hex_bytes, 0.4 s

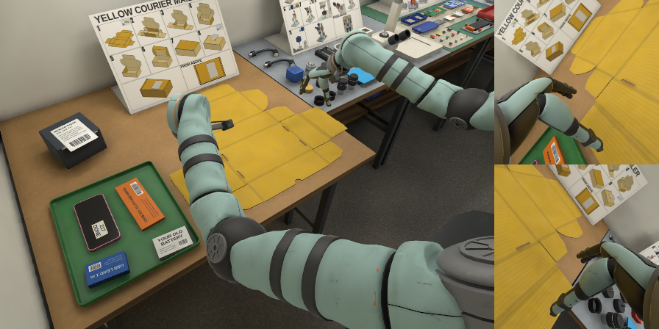R 204 566 826, 4 100 -4, -68 5 73, 81, tips 13 -10 103, 18 89 104, 3 90 105. L -136 565 587, 3 100 -5, 45 -6 -89, 81, tips 13 10 103, 18 -89 104, 3 -90 105. Base. Camera 647, 0 72 69, 100 0 0

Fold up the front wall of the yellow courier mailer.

80B851A9C8008008000008008008008008008008008008007E47BAAA4800800800000800800800800800800800800800800800800
